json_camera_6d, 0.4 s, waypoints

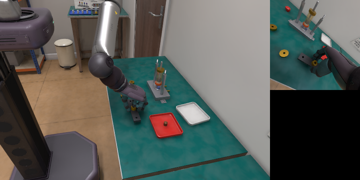R -6 72 668, -5 81 59, 97 -10 22, 23, tips 15 28 124, 24 66 126, 6 66 125, -10 41 58, -22 41 53. Base. Camera 485, 5 -81 -59
{"arm": {"position": [-0.006, 0.072, 0.668], "rotation": [-0.238, -0.582, 0.777, 0.970, -0.104, 0.220], "gripper": 0.023, "thumb": [0.015, 0.028, 0.124], "index": [0.024, 0.066, 0.126], "middle": [0.006, 0.066, 0.125], "ring": [-0.010, 0.041, 0.058], "little": [-0.022, 0.041, 0.053]}, "base": [0.000, 0.000, 0.000]}

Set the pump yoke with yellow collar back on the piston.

{"arm": {"position": [-0.006, 0.069, 0.666], "rotation": [-0.238, -0.583, 0.777, 0.970, -0.104, 0.220], "gripper": 0.008, "thumb": [0.017, 0.044, 0.120], "index": [0.023, 0.057, 0.123], "middle": [0.006, 0.059, 0.122], "ring": [-0.010, 0.043, 0.056], "little": [-0.022, 0.042, 0.052]}, "base": [0.000, 0.000, 0.000]}
